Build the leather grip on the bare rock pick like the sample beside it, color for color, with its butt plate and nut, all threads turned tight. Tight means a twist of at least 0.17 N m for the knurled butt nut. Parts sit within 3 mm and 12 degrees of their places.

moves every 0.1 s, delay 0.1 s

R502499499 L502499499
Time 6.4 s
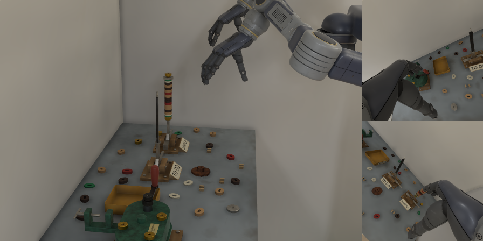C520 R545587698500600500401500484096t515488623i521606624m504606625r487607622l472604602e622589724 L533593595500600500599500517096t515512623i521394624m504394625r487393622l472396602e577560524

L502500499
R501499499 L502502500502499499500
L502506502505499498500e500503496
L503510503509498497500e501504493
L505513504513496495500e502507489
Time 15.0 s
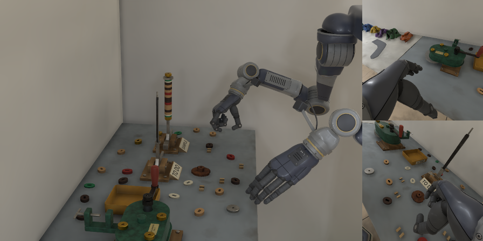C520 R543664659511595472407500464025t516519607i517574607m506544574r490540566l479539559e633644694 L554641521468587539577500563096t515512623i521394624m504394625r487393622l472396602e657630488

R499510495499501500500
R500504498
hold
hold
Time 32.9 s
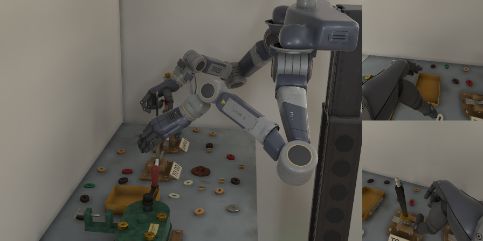C520 R480643663489587451402500521025t516519607i516574608m506544574r490541566l479539560e557629740 L485640591481587546592500538096t515512623i521394624m504394625r487393622l472396602e574630531

R501479517500514500500e494494501
R502486511500510500500e495495500
R502491507500506500500
hold
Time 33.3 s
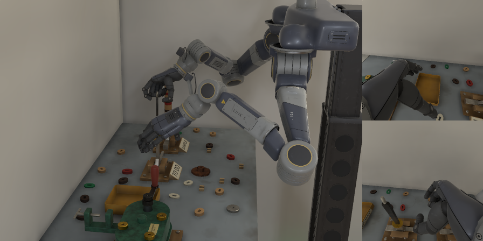C520 R480635669480586454408500540025t516519607i516574608m506544574r490541566l479539560e554627741 L485640591481587546592500538096t515512623i521394624m504394625r487393622l472396602e574630531

hold
hold
hold
B499500500
B493503500
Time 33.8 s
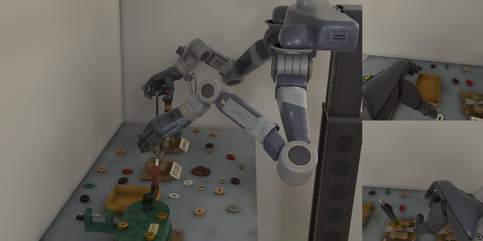C520 R480635670480586454409500540025t516519607i516574608m506544574r490541566l479539560e554627741 L485640591481587546592500538096t515512623i521394624m504394625r487393622l472396602e574630531

R501499500 B481509500
B467516499
B456521499
B450524499
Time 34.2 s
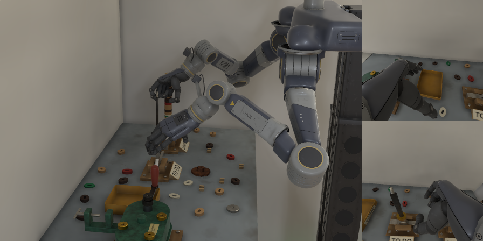C520 R489635665480586454409500540025t516519607i516574608m506544574r490541566l479539560e561627737 L494641586481587546592500538096t515512623i521394624m504394625r487393622l472396602e581630526

B449524499
B452523499
B459520499
B469515499
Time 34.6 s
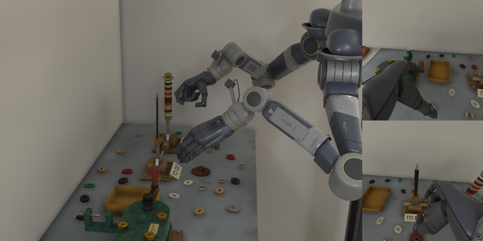C520 R511634650479587454409499541025t516519607i516574608m506544574r490541566l479539560e582627723 L516640572481586546593500538096t515512623i521394624m504394625r487393622l472396602e601630513

B482508499
hold
hold
hold
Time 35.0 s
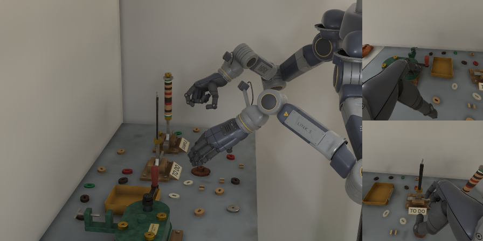C520 R517634647479587455409499541025t516519607i516574608m506544574r490541566l479539560e591627718 L522640568481586546593500538096t515512623i521394624m504394625r487393622l472396602e609630507

hold
hold
hold
hold
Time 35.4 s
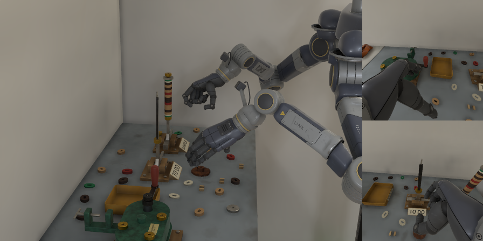C520 R516635647479586454409500541025t516519607i516574608m506544574r490541566l479539560e591627718 L521640569481587546593500538096t515512623i521394624m504394625r487393622l472396602e609630508

hold
hold
hold
R502501505500501500500
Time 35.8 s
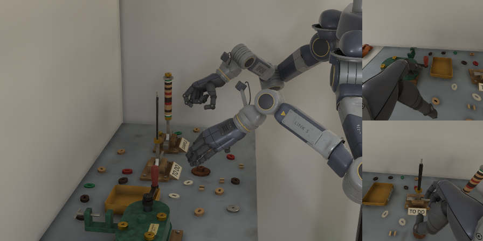C520 R516635647479586454409500541025t516519607i516574608m506544574r490541566l479539560e591627718 L521640569481587546593500538096t515512623i521394624m504394625r487393622l472396602e609630508

R501505511
R500511520500503500500
R498515530500504500500
R497520538500505500500e530510509
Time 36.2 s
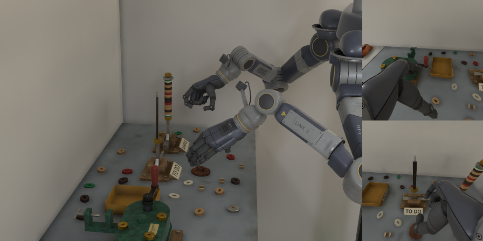C520 R516638654478587455410500544025t516519607i516574608m506544574r490541566l479539560e595629719 L521640569481587546593500538096t515512623i521394624m504394625r487393622l472396602e609630508

R496523543500505500500e533509509
R496524545500504500500e533509507
R495524545500504500500e529507505
R494524545500504500500e525505504
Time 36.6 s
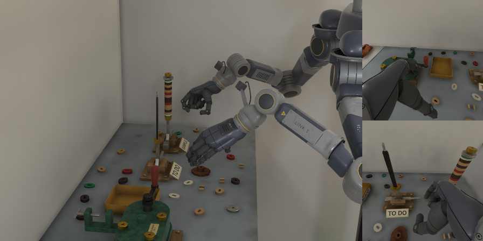C520 R513649673475587456413500550025t516519607i516574608m506544574r490541566l479539560e609633723 L521640569481587546593500538096t515512623i521394624m504394625r487393622l472396602e609630508

R494524545500504500500e521503503
R494524546500504500500e518502502
R494524545500503501500e514500502
R494524545501503500500e510499503
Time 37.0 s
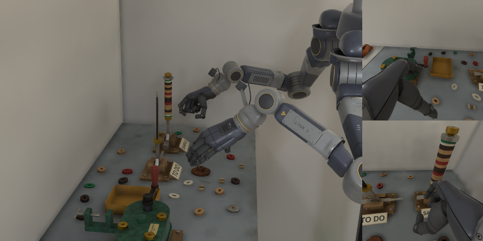C520 R510661695472586458416500555025t516519607i516574608m506544574r490541566l479539560e621635724 L521640569481587546593500538096t515512623i521394624m504394625r487393622l472396602e609630508

R494523545501504500500e505497503
R493523545500504500500
R493523545500503500500
R494523545500503501500
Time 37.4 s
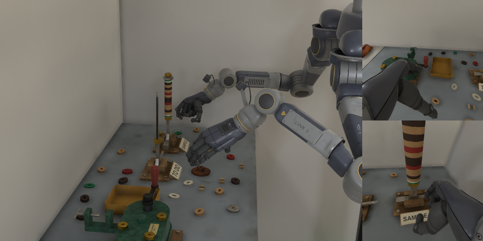C520 R507670713471587459419501559025t516519607i516574608m506544574r490541566l479539560e622633725 L521640569481587546593500538096t515512623i521394624m504394625r487393622l472396602e609630508

R494524544500504501500e494494505
R494524545500504500500
R494522544501503500500
R495520539501503500500
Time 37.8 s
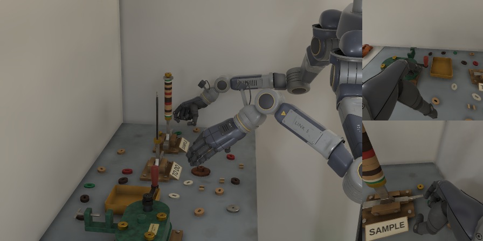C520 R504682735469586461422500563025t516519607i516574608m506544574r490541566l479539560e618630728 L521640569481587546593500538096t515512623i521394624m504394625r487393622l472396602e609630508

R496517532500503500500
R497512522
R499507513501501500500
R500502506
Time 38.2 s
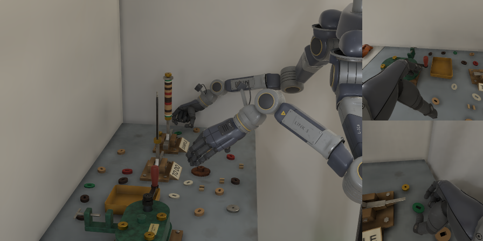C520 R502689746468586461424501565025t516519607i516574608m506544574r490541566l479539560e613630727 L521640569481587546593500538096t515512623i521394624m504394625r487393622l472396602e609630508

hold
hold
hold
hold
hold
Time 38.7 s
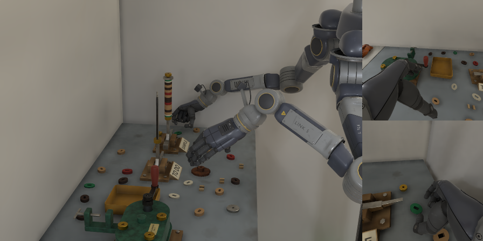C520 R502689747468587462424500565025t516519607i516574608m506544574r490541566l479539560e612630727 L521640569481587546593500538096t515512623i521394624m504394625r487393622l472396602e609630508

R501499498
hold
hold
hold
R499502499500501501500
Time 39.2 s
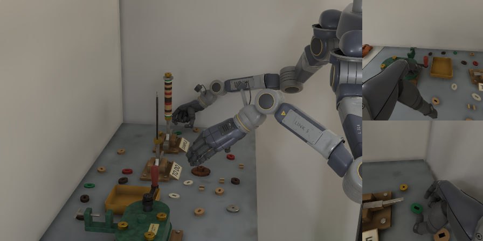C520 R502689746468587462424500565025t516519607i516574608m506544574r490541566l479539560e613630727 L521640569481587546593500538096t515512623i521394624m504394625r487393622l472396602e609630508

R498505498
R497509496500501500500
R496511495500502500500
R496511494
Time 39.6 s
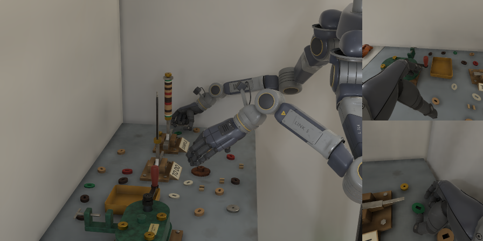C520 R500692745467586462425500566025t516519607i516574608m506544574r490541566l479539560e611631726 L521640569481587546593500538096t515512623i521394624m504394625r487393622l472396602e609630508

R497509495
R498506497
R499504498
hold
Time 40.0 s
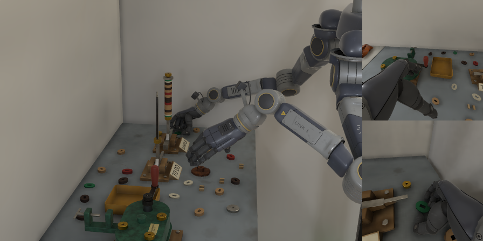C520 R499696743466586463426500567025t516519607i516574608m506544574r490541566l479539560e609632724 L521640569481587546593500538096t515512623i521394624m504394625r487393622l472396602e609630508

hold
R501499499t500504500i500496500
Rt500505500i500495500
Ri500495500
Ri501495500
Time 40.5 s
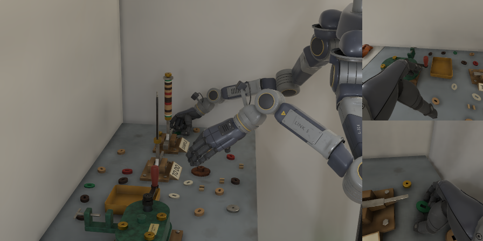C520 R499696743466586463426500567021t517522607i517571608m506544574r490541566l479539560e608632723 L521640569481587546593500538096t515512623i521394624m504394625r487393622l472396602e609630508

Rt501502500i501495500
Rt501502500i501495500
Rt500503500i500495500
Rt500504500i500495500
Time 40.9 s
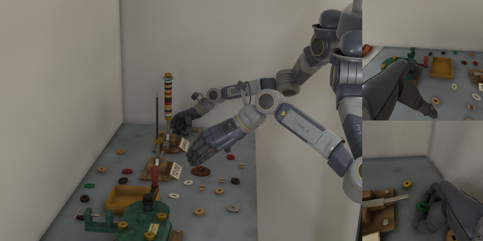C520 R499696743466586463426500567014t517525607i518565608m506544574r490541566l479539560e608632724 L521640569481587546593500538096t515512623i521394624m504394625r487393622l472396602e609630508

Rt500501499i500498499
Rt500503498i501496498m500500498r500500498l500501498
Rt500505497i501495497m500500497r500500497l501500497
Rt500507498i501493497m500500497r500500497l501501497
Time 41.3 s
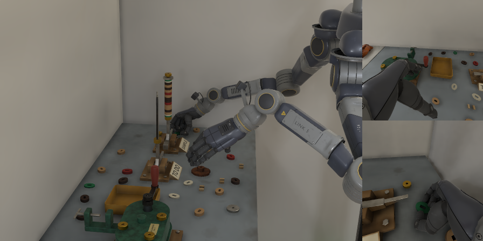C520 R499696743466586463426500567014t517526607i518564608m506544573r490541565l478539559e608632724 L521640569481587546593500538096t515512623i521394624m504394625r487393622l472396602e609630508

Rt500505498i501494497m500500497r500500497l501501497
Rt500503498i501495498m500500497r500500497
Rm500500497r500500497l500500498
Rm500500497r500501498l500500498
R501497500e500496503
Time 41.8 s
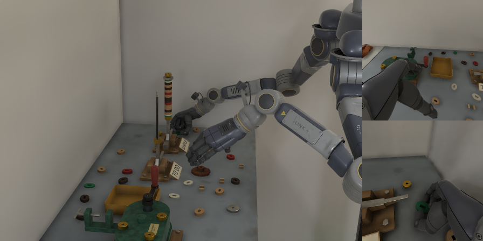C520 R499696743466586463426500567013t518526607i518565608m506544568r490541560l479540554e608632724 L521640569481587546593500538096t515512623i521394624m504394625r487393622l472396602e609630508

R501493500
R501487500
R501481498
R503476493
